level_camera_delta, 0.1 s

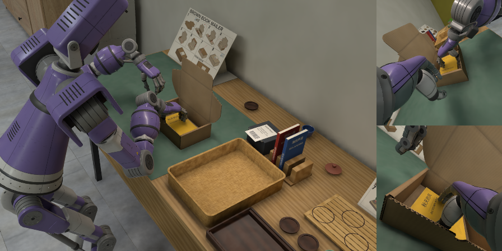R -26 1061 1425, 17 98 11, 80 -21 56, 66, tips 15 5 124, 21 85 125, 4 85 125, -12 86 122. L -127 979 1548, 15 98 -9, -82 17 54, 33, tips 16 -23 124, 21 -71 125, 4 -71 125, -13 -72 121. Base. Camera 1894, 2 60 80, 100 -4 0

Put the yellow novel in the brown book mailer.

R500502500500500500496t500505500i500500500m500500500r500500500 L500500500t500501499i500500500m500500500r500500500 B500500500
